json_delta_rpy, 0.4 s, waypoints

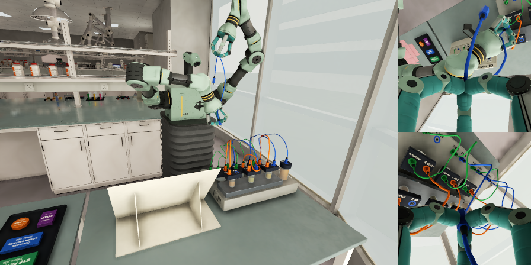R 393 44 377, -6 51 -86, -11 85 51, 8, tips 0 -14 130, 9 5 132, -10 6 131. L 353 25 701, 4 -42 -91, -8 90 -42, 0, tips 0 7 133, 7 -4 133, -7 -4 134. Base. Camera 1238 -442 658, -86 38 -33, 39 92 4

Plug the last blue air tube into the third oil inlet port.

{"right": {"position": {"x": 67.6, "y": 4.1, "z": -47.5}, "rotation": {"roll": -12.8, "pitch": -2.3, "yaw": 13.5}, "grip": 0.00, "thumb": {"thumb_x": 0.0, "thumb_y": 14.1, "thumb_z": -11.0}, "index": {"index_x": -15.0, "index_y": -12.5, "index_z": -13.4}, "middle": {"middle_x": 18.1, "middle_y": -7.5, "middle_z": -13.4}}, "left": {"position": {"x": 32.0, "y": 49.9, "z": -85.8}, "rotation": {"roll": 0.0, "pitch": 0.1, "yaw": 1.4}, "grip": 0.10, "thumb": {"thumb_x": 0.0, "thumb_y": -17.0, "thumb_z": -14.3}, "index": {"index_x": -21.9, "index_y": 12.9, "index_z": -22.3}, "middle": {"middle_x": 21.7, "middle_y": 13.7, "middle_z": -23.1}}, "base": {"forward": 0.0, "left": -0.1, "turn_left": 0.0}}
